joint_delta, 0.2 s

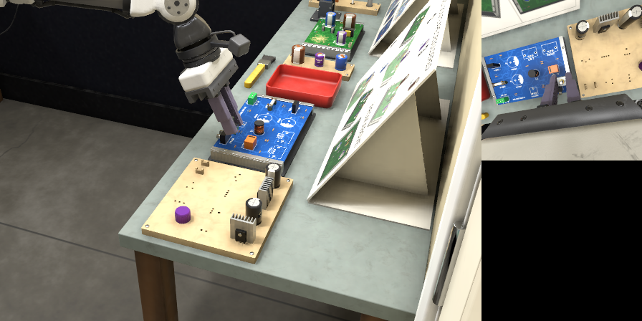R joints -69 95 98 103 75 59 31, 763 70 75, 20 -36 -91, -87 -49 0, 16. Torso joints 629. Base. Camera 217 -598 612, 53 62 -58, 77 -64 1

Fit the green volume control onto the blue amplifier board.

R534481491383474534583484 B500500500
